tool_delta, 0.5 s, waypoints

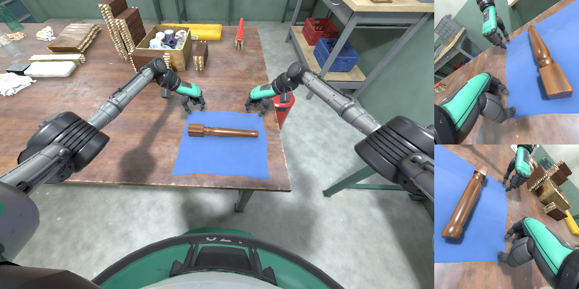R 157 504 498, -1 100 0, -92 0 40, 20, tips 15 22 125, 15 71 125, 6 44 74, -10 40 66, -21 39 60. L -97 503 511, 2 100 -1, -96 1 -27, 20, tips 15 -22 124, 15 -71 125, 6 -43 75, -10 -40 66, -22 -39 59. Base. Head 4 52. Camera 527, 0 83 55, 100 1 0

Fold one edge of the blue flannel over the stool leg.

R506497499500500499501t500500500i500500500m500500500r500500499l500500500 L505504500500500500499t500500500i500500500m500500500r500500500l500500500 B500500500
